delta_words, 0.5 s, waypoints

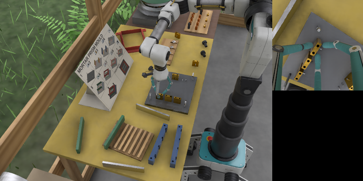R 79 1114 970, 1 100 3, 30 -3 95, 28, tips 0 -20 200, 18 10 200, -17 10 199. Base. Camera 1166, -3 74 67, 100 4 0

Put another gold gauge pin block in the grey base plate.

R right 27 up 34 away 30 ccw 1 open 12t500494500i505503500m494503501
